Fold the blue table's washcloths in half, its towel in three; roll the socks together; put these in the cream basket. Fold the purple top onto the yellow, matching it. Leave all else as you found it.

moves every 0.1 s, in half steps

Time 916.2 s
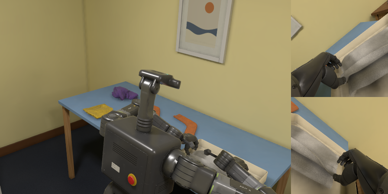C523 R614715523519597518570474567038t515520624i521573625m504573625r488572621l472573609e617676424 L570715570521596520431529434038t515480624i521427626m504428625r487427622l472426609e494672607

R498496500t500501500 L498496500498500500500t500499500
hold
R498496500498500502500 L498496500498500502500
hold
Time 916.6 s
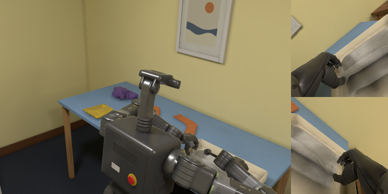C523 R614715523518597517570475567037t515521624i521573625m504573625r488573621l472575609e617676424 L570715570520596519430528434037t515479624i521428625m504427625r487427622l472425609e494672607

L498496500
hold
hold
hold
R494494494496500504500 L504494500492500510500t500503500i500497500m500497500r500497500l500497500
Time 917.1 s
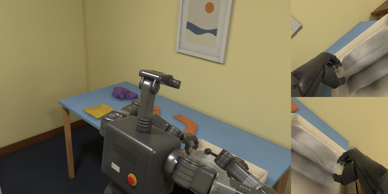C523 R614715522517597517570476567037t515521624i521573625m504573625r488573621l472575609e617676424 L570715570519596518430527434037t515479624i521427625m504427625r487427622l472425609e494672607

R490490488492500508500 L510492500482500518500t500508500i500491500m500492500r500491500l501492500
R490486484490500510500 L512490498478498524500t500512500i500488500m500488500r500488500l500487500e510480500
R490486484490500510500 L510492498478498524500t500510500l500490500e512482498
R490484486490500508500 L508496496480500520500i500495500e512488496
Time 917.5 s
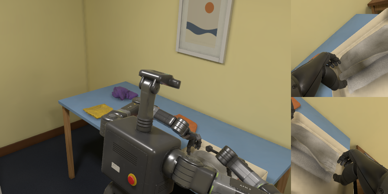C523 R612713519511599510572485568037t515521624i521573625m504573625r488573621l472575609e618674423 L572714569504600504428505431060t515491625i521416625m504415625r487415622l472412609e496668607

R488482488492500508500 L506502496482500518500
R490480490492500508500 L506508496484500516500
R492480490492500508500 L504510496486500514500r500499500
R494478492494500506500 L500508494488500510500
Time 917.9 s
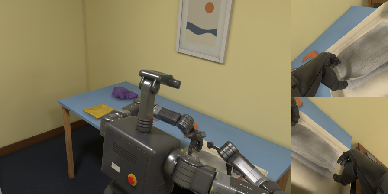C523 R610710517505600505572493569037t515521624i521573625m504573625r488573621l472575609e618672424 L573716568493600493428490431062t515492624i521415625m504415625r487414622l472412609e498669606

R496478494496500506500 L496504494492500508500
R496478496496500504500 L490500492
R498480496496500502500 L486498490
R500480496498500502500 L482498486
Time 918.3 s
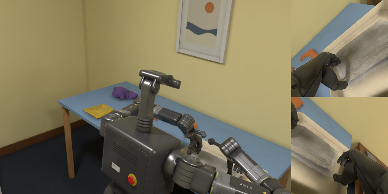C523 R610706516503600503572496569037t515521624i521573625m504573625r488573621l472575609e619670424 L571716566490599491429486431062t515492624i521415625m504415625r487414622l472412609e498669606

R500480496498500502500 L480498484
R500480496498500502500 L478498482
R498478498496500502500 L478498482
R498478500 L480496482
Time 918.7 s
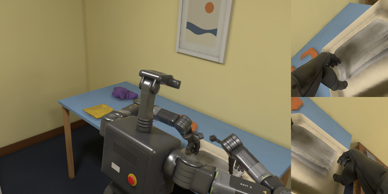C523 R610702515501600501572499569037t515521624i521573625m504573625r488573621l472575609e619668424 L567716562490599491429487431062t515492624i521415625m504415625r487414622l472412609e498670606

R498478500498500502500 L480496484
R498478500 L480496484
R498476500 L482498484
R496476500 L482496484
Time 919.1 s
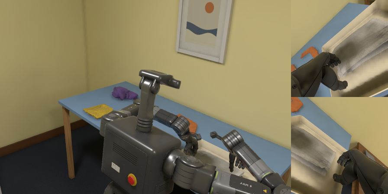C523 R610698515500600500572500569037t515521624i521573625m504573625r488573621l472575609e619667425 L564716559490599491429487431062t515492624i521415625m504415625r487414622l472412609e498670606

R496476500 L482496486e502494500
R498476500 L482496486
R498476500 L484496486
L488496490
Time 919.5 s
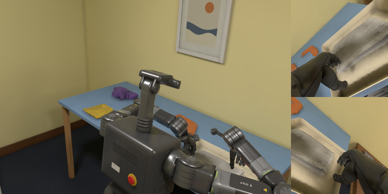C523 R610694515500600500572500569037t515521624i521573625m504573625r488573621l472575609e620666426 L561715556490599491429487431062t515492624i521415625m504415625r487414622l472412609e498670606

R496492500
hold
hold
hold
L492468504502500498500
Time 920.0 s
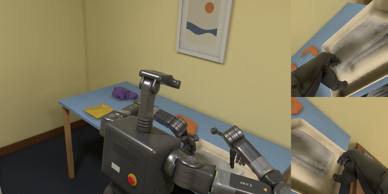C523 R610694515500600500572500569037t515521624i521573625m504573625r488573621l472575609e620665426 L561715556490599491429486431062t515492624i521415625m504415625r487414622l472412609e499670606

L486440510506500494500
L482430516508502492500e482442514
L480442520506502494500e474434514
L478454524504500496500e468446514
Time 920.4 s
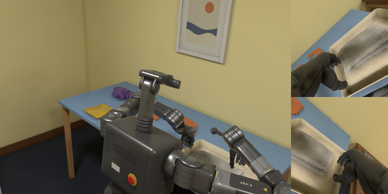C523 R610694515500600500572500569037t515521624i521573625m504573625r488573621l472575609e620665426 L558703560495600495428493431062t515492624i521415625m504415625r487414622l472412609e495660608

L478460528
L478464534502500498500
L476466540
R498496500 L476468544502500498500
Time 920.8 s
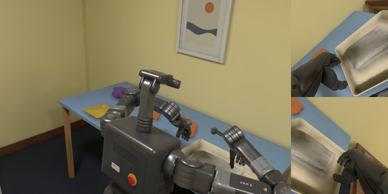C523 R610694515500600500572500569037t515521624i521573625m504573625r488573621l472575609e620665426 L554696567496600496428494431062t515492624i521415625m504415625r487414622l472412609e487655611

L476470548
L476472554502500498500
L474474560502500498500
L474476566502500498500
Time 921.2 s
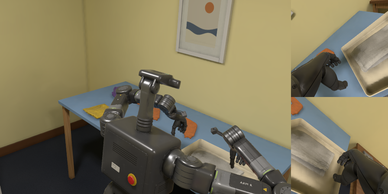C523 R610694515500600500572500569037t515521624i521573625m504573625r488573621l472575609e620665426 L549691578497600498428496431062t515492624i521415625m504415625r487414622l472412609e475654613

L474478570502500498500
L472482574502500498500
L472484576502500498500
L472486582
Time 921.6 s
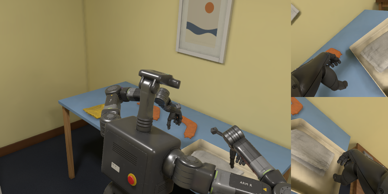C523 R610694515500600500572500569037t515521624i521573625m504573625r488573621l472575609e620665426 L544687593498600499427498431062t515492624i521415625m504415625r487414622l472412609e460655614

L470488588502500498500
L470492592
L470494590502500498500
L480496558502500498500
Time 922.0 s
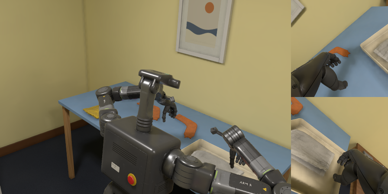C523 R610694515500600500572500569037t515521624i521573625m504573625r488573621l472575609e620665426 L539686611499600499427499431062t515492624i521415625m504415625r487414622l472412609e447657612

L490498524
hold
hold
hold
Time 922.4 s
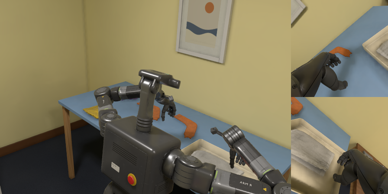C523 R610694515500600500572500569037t515521624i521573625m504573625r488573621l472575609e620665426 L538686613500600500427500431062t515492624i521415625m504415625r487414622l472412609e445657612

hold
hold
L502498496
hold
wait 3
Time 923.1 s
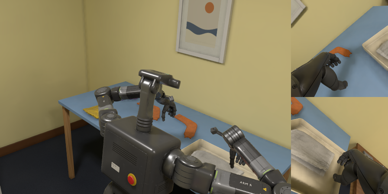C523 R610694515500600500572500569037t515521624i521573625m504573625r488573621l472575609e620665426 L539686613500600500427500431062t515492624i521415625m504415625r487414622l472412609e446657612

B501504500
B504511500
B507520499
B511528499
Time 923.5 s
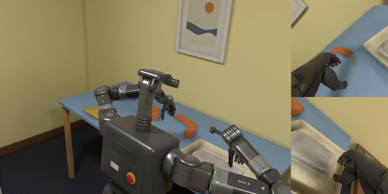C523 R609694518500600501573500569037t515521624i521573625m504573625r488573621l472575609e618665430 L537686616500600500427500431062t515492624i521415625m504415625r487414622l472412609e444657616

B513535499
B515541499
B517547499
B520553499
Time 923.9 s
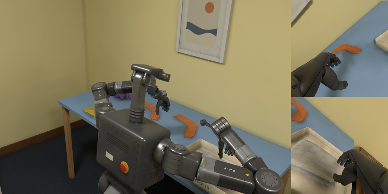C523 R601694536500600500573500569037t515521624i521573625m504573625r488573621l472575609e610665447 L530686633500600500427500432062t515492624i521415625m504415625r487414622l472412609e436657633

L498498500 B522557498
B523561498
B523564498
B524566498
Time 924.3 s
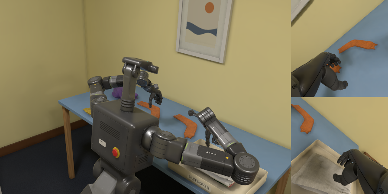C523 R590694561500600500573500568037t515521624i521573625m504573625r488573621l472575609e598665472 L519686659500600500427500432062t515492624i521415625m504415625r487414622l472412609e425657660

B524565498
B524564499
B524564498
B523561498
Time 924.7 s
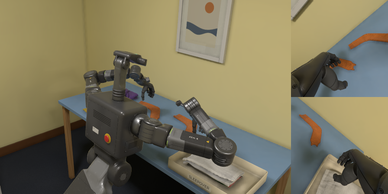C523 R577694588500600500573500568037t515521624i521573625m504573625r488573621l472575609e586665499 L507686687500600500426500432062t515492624i521415625m504415625r487414622l472412609e414657688

B521557498
B520553499
B518549499
B516543499
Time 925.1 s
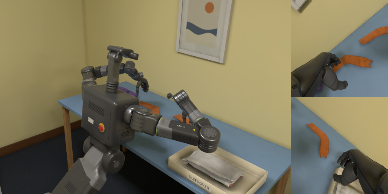C523 R567693611500600500574500568037t515521624i521573625m504573625r488573621l472575609e575665522 L498686710500600500426500433062t515492624i521415625m504415625r487414622l472412609e405657711

B513536499
B510528499
B508521499
B505513500
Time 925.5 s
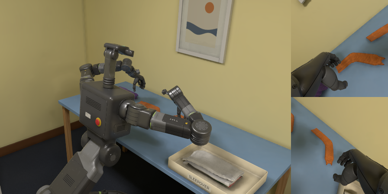C523 R562693624500600500574500567037t515521624i521573625m504573625r488573621l472575609e569665534 L492686723500600500426500433062t515492624i521415625m504415625r487414622l472412609e400657724

hold
hold
hold
hold
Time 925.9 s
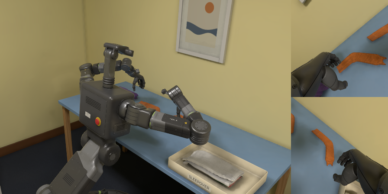C523 R562694624500600500574500567037t515521624i521573625m504573625r488573621l472575609e569665535 L492686723500600500426500433062t515492624i521415625m504415625r487414622l472412609e399657725

hold
R486506530500494500500t500499500i500502500m500501500r500502500l500502500 L502510514t500497500i500503500m500503500r500503500l500504500
R474516556500486500500 L508520524500498500500t500492500i500509500m500508500r500508500l500510500
R468522570500482500500 L512528532t500488500i500512500m500512500r500512500l500513500
